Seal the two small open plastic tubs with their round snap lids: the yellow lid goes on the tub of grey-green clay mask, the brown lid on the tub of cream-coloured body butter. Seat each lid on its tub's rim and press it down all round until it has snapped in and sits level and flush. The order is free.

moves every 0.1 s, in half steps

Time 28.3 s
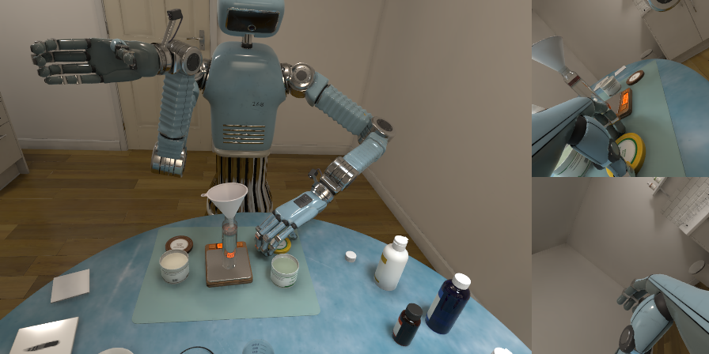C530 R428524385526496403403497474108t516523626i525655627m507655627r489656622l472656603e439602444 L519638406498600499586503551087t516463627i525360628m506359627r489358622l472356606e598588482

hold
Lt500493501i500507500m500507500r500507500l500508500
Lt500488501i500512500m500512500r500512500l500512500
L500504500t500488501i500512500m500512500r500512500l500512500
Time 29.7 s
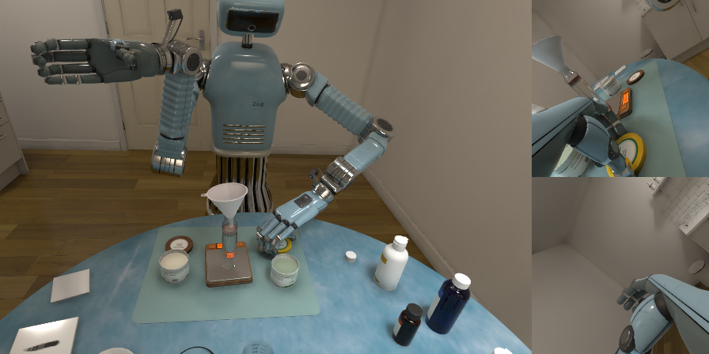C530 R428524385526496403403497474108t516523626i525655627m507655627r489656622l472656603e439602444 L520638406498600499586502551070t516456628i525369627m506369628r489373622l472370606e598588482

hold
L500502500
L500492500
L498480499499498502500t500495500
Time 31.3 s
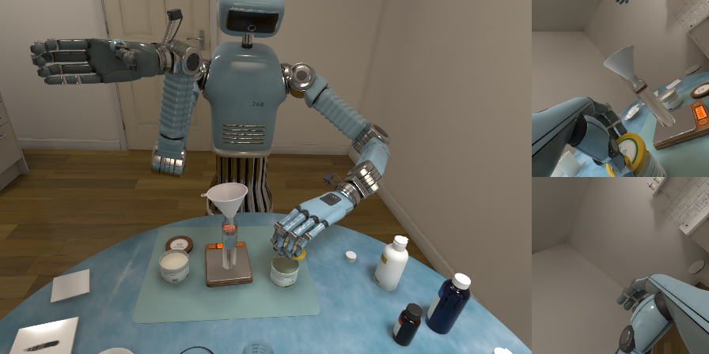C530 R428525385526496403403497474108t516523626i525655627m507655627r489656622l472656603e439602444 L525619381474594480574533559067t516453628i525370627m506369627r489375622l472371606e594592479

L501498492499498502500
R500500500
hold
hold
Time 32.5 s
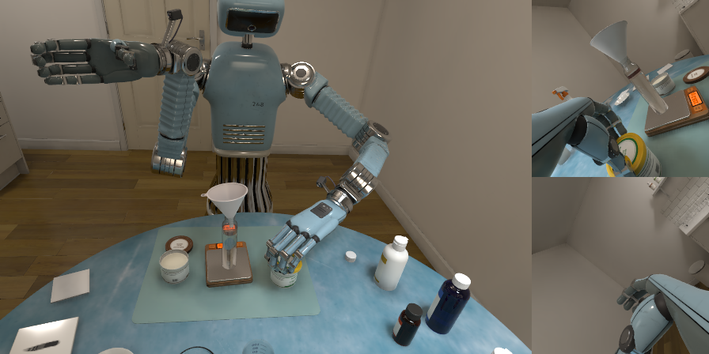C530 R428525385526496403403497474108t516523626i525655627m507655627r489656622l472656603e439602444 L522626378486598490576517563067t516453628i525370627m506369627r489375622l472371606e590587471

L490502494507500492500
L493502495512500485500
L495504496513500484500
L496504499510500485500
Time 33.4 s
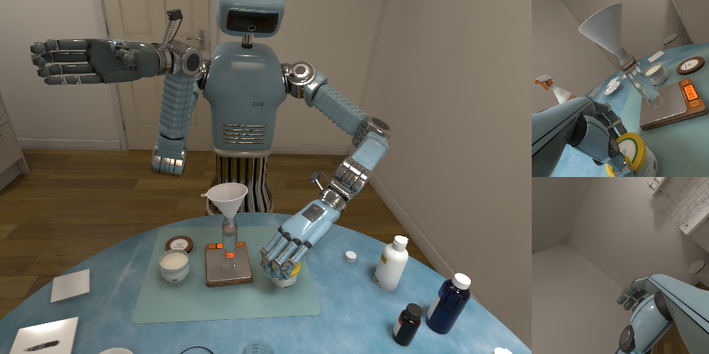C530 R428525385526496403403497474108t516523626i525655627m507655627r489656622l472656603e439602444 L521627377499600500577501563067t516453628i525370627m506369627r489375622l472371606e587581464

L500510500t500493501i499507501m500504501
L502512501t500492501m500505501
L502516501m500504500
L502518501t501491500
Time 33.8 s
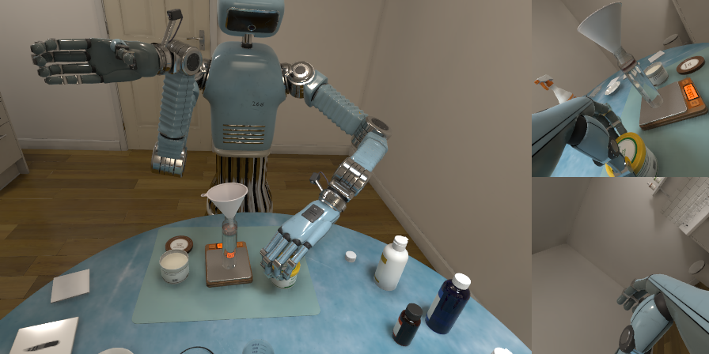C530 R428524385526496403403497474108t516523626i525655627m507655627r489656622l472656603e439602445 L521627377499600500577501563067t516453628i525370627m506370627r489375622l472372606e587582464

L501522503
R501500498 L502522501
L502522501502500501500
hold
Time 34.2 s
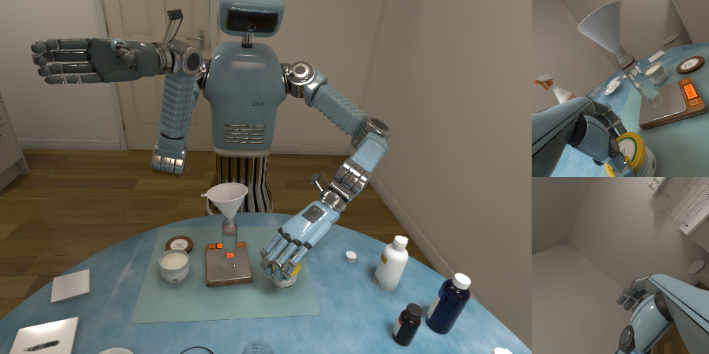C530 R428524385526496403403497474108t516523626i525655627m507655627r489656622l472656603e439602444 L521628377498600500577502564067t516453628i525370627m506369627r489375622l472372606e587582464

hold
R503512499499494508500t500508501i500488500m500488500r500488500l501494503 L502514501t500495500i500503500m500502500
R504524500497486518500t500510502l500491503 L502508501t500501500i500501500m500501500
R503538503493478528500t500511500i500488500m500488500r500488500l500493502 L499504502t500503500i500498500m500498500r500498500l500498500
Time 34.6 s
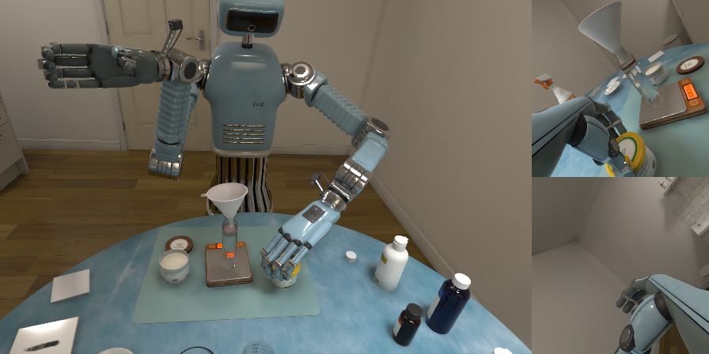C530 R429528385533498406406488467098t516530628i525644627m507644627r489645622l473648607e436606448 L521627377499600500577501563069t516454628i525369627m506368627r489375622l472372606e587582464

R506550507492472538500t500507500l500495500e410572592 L499500502t500505499i500496500m500496500r500495500l500495500
R507556509490470541500t500504499l500497500e394566611 Lt500508499i500491500m500492500r500486500l500486500
R509556510490468541500e392548621 L500494500t500508499m500493500r500487500
R511556511492468542500 L500486500i500496500m500496500
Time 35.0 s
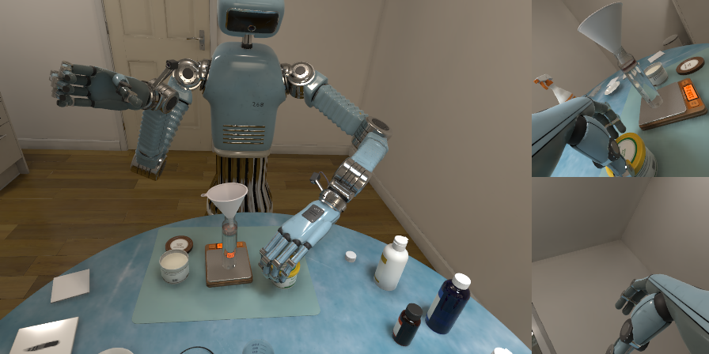C530 R431539387551504414421462452091t516534628i525641627m507641627r489642623l473644607e415620471 L521627377499600500577501563082t516460627i525361627m506362627r489363623l472360606e587582464

R511558511492468542500t500503499 L501476503496500500500t500502500l500498500
R510560508492466542500t500500501i500498500m500499500 L502462505493500502500
R510558508492466542500t500502500i500499500 L507450509491498501500t500499500
R510558508491468539500t500502500i500498500 L521444519484498502500
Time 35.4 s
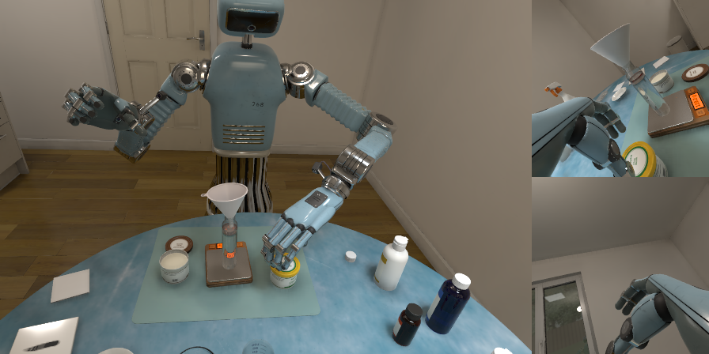C530 R434553389567519428452437439088t516536628i525640627m506641627r489642623l472644607e392618494 L522619378498600495577504564085t516462627i525361627m506361627r489360622l472358606e590579466

R512560507491468539500t500506500i500497501m500498500 L533444530477498504500
R514560508492468542500t500508501i500494501m500497500 L543448538473498504500
R512562507492468542500t500499500i500502500m500501500 L545456544473498504500
R512562507492468542500 L539466539477498504500
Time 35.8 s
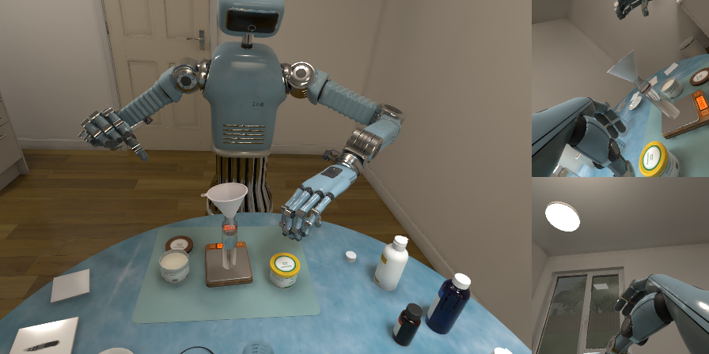C530 R438569392574539446495422437081t516541628i525638628m506639627r489642623l472644607e377604504 L532607386496596473575521563084t517461627i525361627m506361627r489360622l472358606e602575481

R515562506494470543500t500495499 L530474529484500502500
R515564506494470543500 L521482519488500502500
R515564506492468542500e475442471 L513488511493500502500
R517564507492468542500e484450464 L507494505
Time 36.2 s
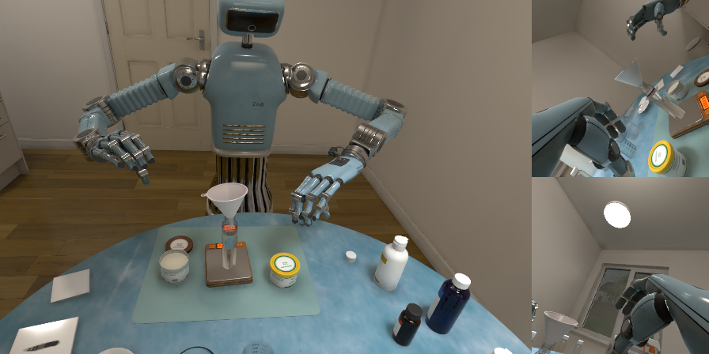C530 R442584394570560460535423446087t516537627i525641628m507641627r489642623l472644607e370590500 L536603389495594465575527561084t517461627i525361627m506361627r489360622l472358606e606573489

R517564507494470543500e488452459 L504500501500500500500
R517564507494470543500
R519566507494468543500 L499500502
R519566507492468542500
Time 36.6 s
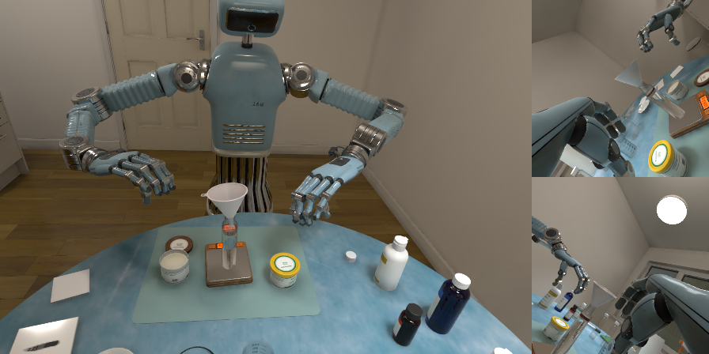C530 R445600396555578471569438463087t516537627i525641628m507641627r489642623l472644607e368581490 L536603389495594465574527561084t517461627i525361627m506361627r489360622l472358606e607573489

R518566509492470542500 L500500500
R518568509492470542500
R518566509492470542500
R517558507494476536500
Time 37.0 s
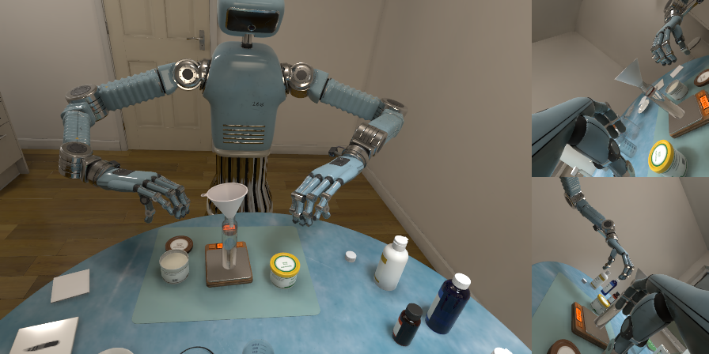C530 R448616398534591476591462486087t516537627i525641628m507641627r489642623l472644607e371576479 L536603389495594465574527561084t517461627i525361627m506361627r489360622l472358606e607573489

R513544505495482528500
R510530506497486518500
R505520504497490512500
R503510503
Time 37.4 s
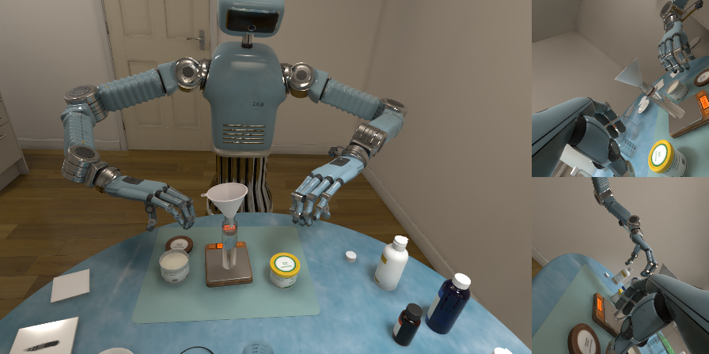C530 R449623399524594477596474496087t516537627i525641628m507641627r489642623l472644607e373575474 L536603389495594465574527561084t517461627i525361627m506361627r489360622l472358606e607573489

hold
hold
hold
R504508500505500504500
R510516497511498511500
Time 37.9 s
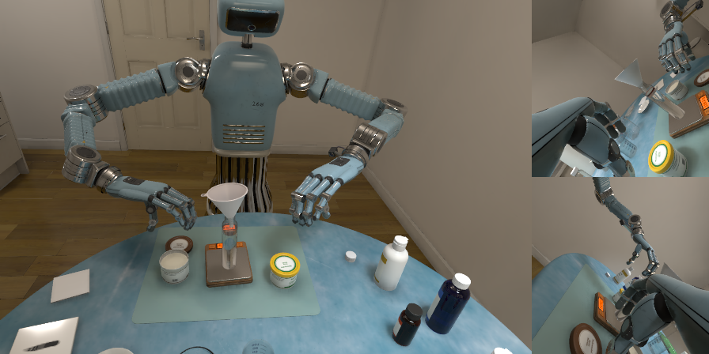C530 R450624399523595478597475495087t516537627i525641628m507641627r489642623l472644607e373575473 L536603389495594465574527561084t517461627i525361627m506361627r489360622l472358606e606573489

R515522495516498515500
R519528497519498518500
R519530497520498521500
R515530495520498521500
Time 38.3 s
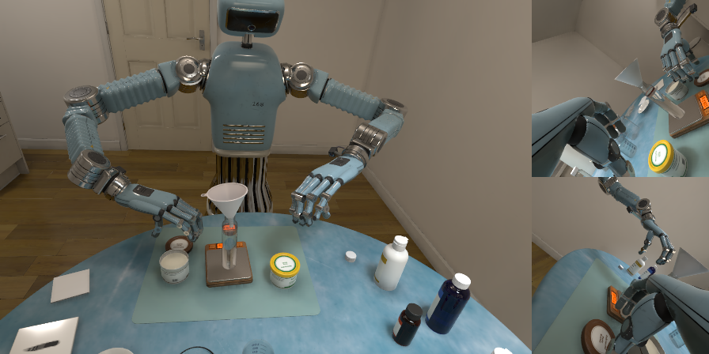C530 R453629399512599490599487495087t516537627i525641628m507641627r489642623l472644607e378574465 L536603389495594465574527561084t517461627i525361627m506361627r489360622l472358606e607573489

R510530497514498514500
R506530500508498507500
R504524501
R503516499
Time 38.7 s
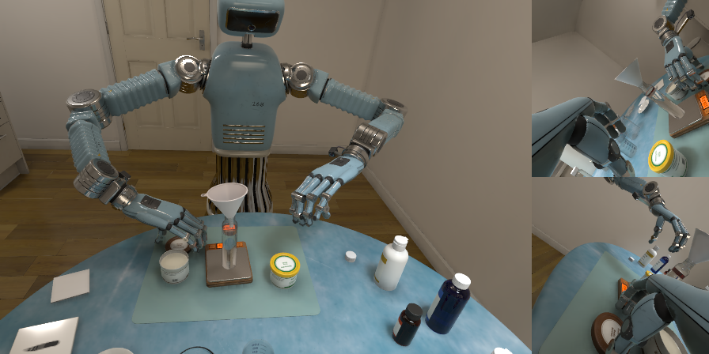C530 R454636399503600500600497495087t516537627i525641628m507641627r489642623l472644607e382575460 L536603389495594465574527561084t517461627i525361627m506361627r489360622l472358606e607573489

R500512500
R499510502
hold
hold
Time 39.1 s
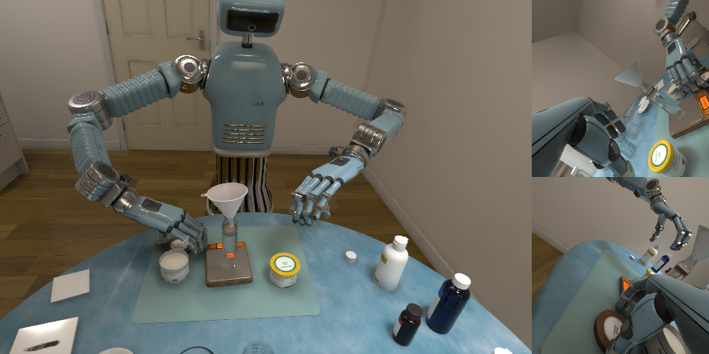C530 R454638399503600500600497495088t516537627i525641628m507641627r489642623l472644607e382576460 L536603389495594465574527561084t517461627i525361627m506361627r489360622l472358606e607573489

R500506500500500500500
hold
Rt500506501i500495500m500494500r500494500l500495500
R497504501t500512501i500488500m500488500r500488500l500489500
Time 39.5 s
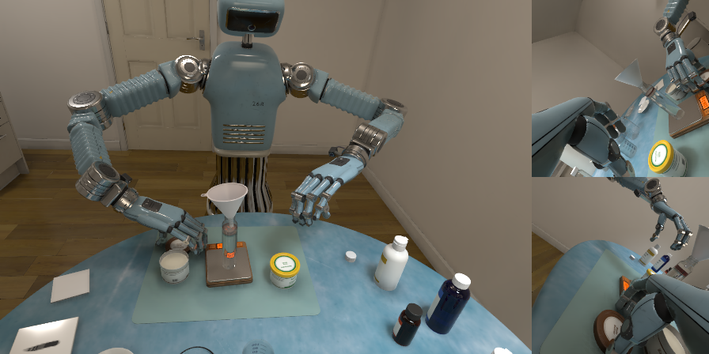C530 R454638398502600500600498495087t516537627i525640627m507640627r489641623l473643607e383576460 L536603389495594465574527561084t517461627i525361627m506361627r489360622l472358606e606573489

Rm500488500r500488500l500489499
Rt500511500i500495500m500495500r500495500l500496499
Rt500501500r500495500l500496500
Rt500501500i500498500m500499500l500496500
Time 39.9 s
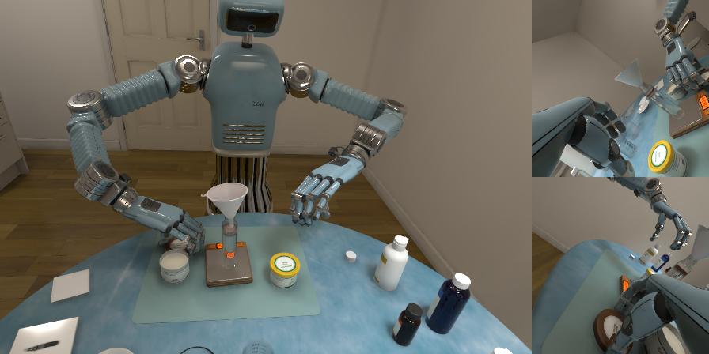C530 R454638398502600500600498495069t516546628i525632627m506631627r489630623l473633606e382576460 L536603389495594465575527561084t517461627i525361627m506361627r489360622l472358606e606573489

Rt500501500i500495500m500497500
Rt500503500
Rt500504500m500497500r500498500l500499500
Rl500499500
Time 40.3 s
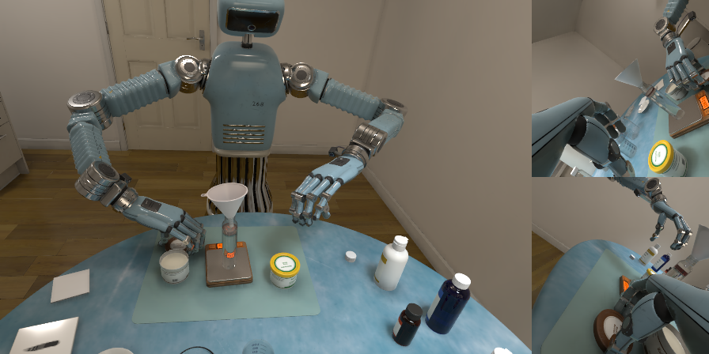C530 R454638398502600500600498495069t516545628i525631627m506630627r489626622l473629606e382576460 L536603389495594465574527561084t517461627i525361627m506361627r489360622l472358606e607573489

hold
Ri499496501
hold
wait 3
R502502501
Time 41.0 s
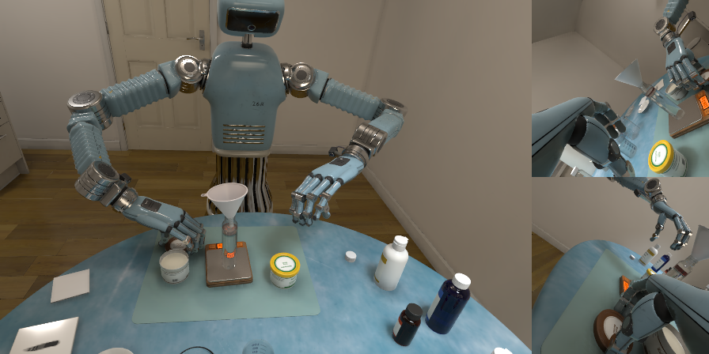C530 R454638398502600500600498495069t516546628i525631627m506630627r489625622l473628606e382576460 L536603389495594465574527561084t517461627i525361627m506361627r489360622l472358606e607573489

R502490501
R500478500
R499464497499504491500
R496454494498510484500
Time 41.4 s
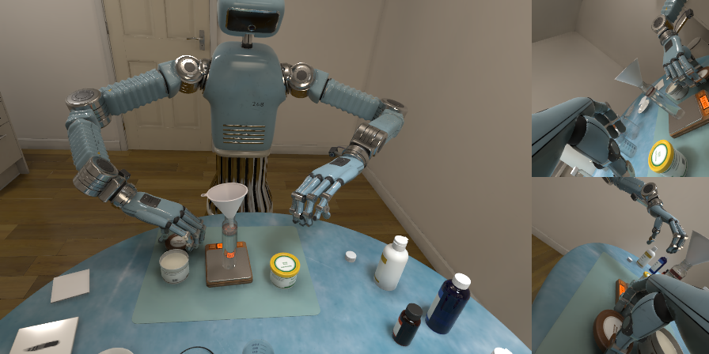C530 R454633398505600500600495494068t516546628i525631628m506630627r489625622l473628606e381574460 L536603389495594465574527561084t517461627i525361627m506361627r489360622l472358606e607573489

R493446484496516477500
R496442473496518473500
R494452450496516473500
R494466433496514477500
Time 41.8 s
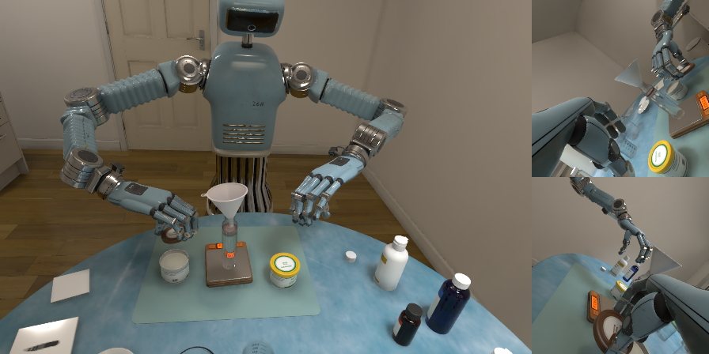C530 R454621391523597495596476482068t516546628i525631628m506630627r489625622l473628606e379575464 L536603389495594465575527561084t517461627i525361627m506361627r489360622l472358606e606573489

R496482434498510484500
R499490444497508490500
R498496461498506493500
R499498476
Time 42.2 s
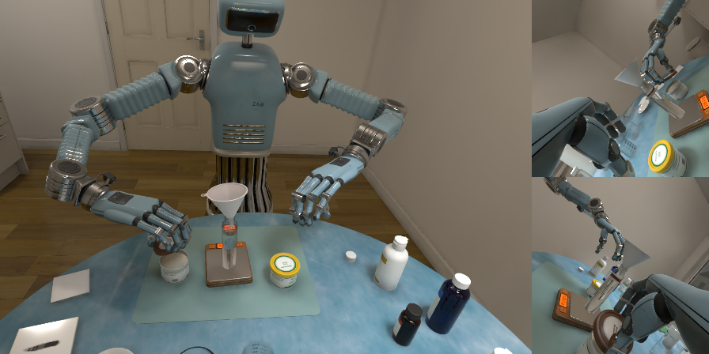C530 R454619379532594492591467477068t516546628i525631628m506630627r489625622l473628606e385579458 L536603389495594465574527561084t517461627i525361627m506361627r489360622l472358606e607573489

R500498489
R500498496
hold
hold
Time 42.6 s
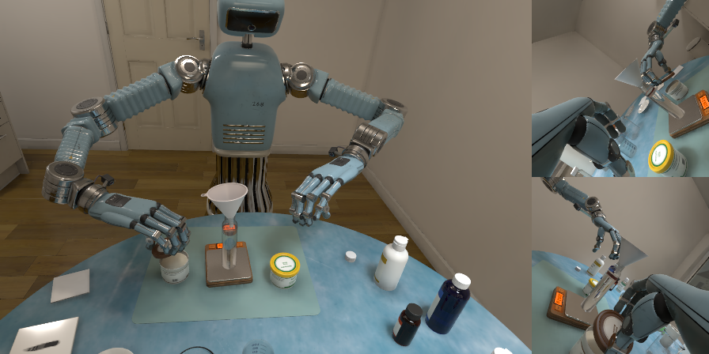C530 R453618377532594492591467477068t516546628i525631628m506630627r489625622l473628606e386579457 L536603389495594465574527561084t517461627i525361627m506361627r489360622l472358606e607573489

R504510500504500506500
R510522497509500510500
R514524497509500514500
R512522496506500517500
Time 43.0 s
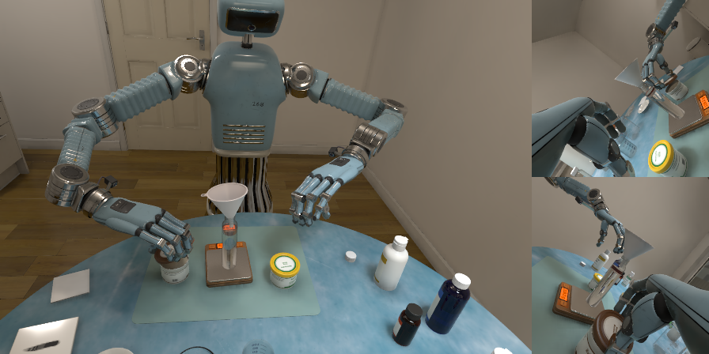C530 R455623377526597497593475475068t516546628i525631628m506630627r489625622l473628606e388578454 L536603389495594466574527561084t517461627i525361627m506361627r489360622l472358606e607573489

R508516497501500513500
R506512500502500507500
R509504499500500504500
R512502498500500504500
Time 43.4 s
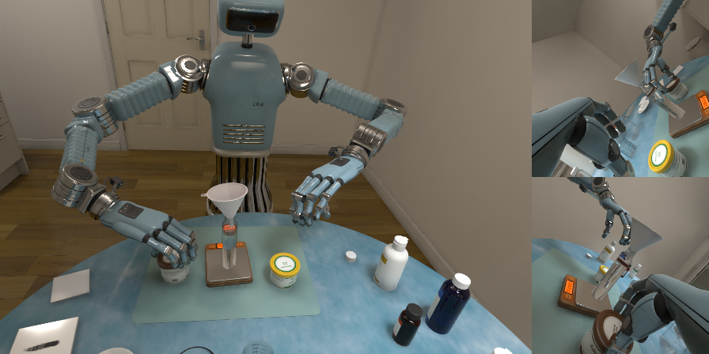C530 R457625376518598498595482475068t516546628i525631628m506630627r489625622l473628606e390576452 L536603389495594465574527561084t517461627i525361627m506361627r489360622l472358606e607573489

R512502498502500512500
R510504497504500517500
R505506498505500519500
R504506500505500519500
